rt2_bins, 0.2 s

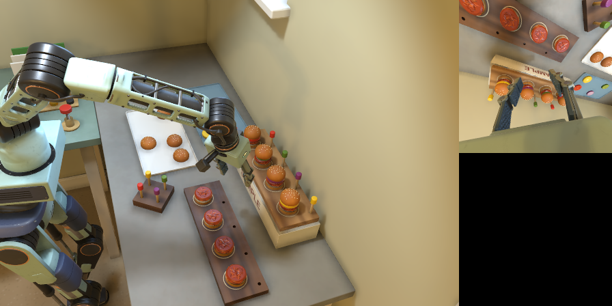R 605 -147 218, 23 26 -94, -75 66 0, 68. Base. Camera 426 -918 1044, 15 71 -69, 99 -16 4

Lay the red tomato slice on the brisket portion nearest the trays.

0 134 164 131 123 131 126 129 128 128 128
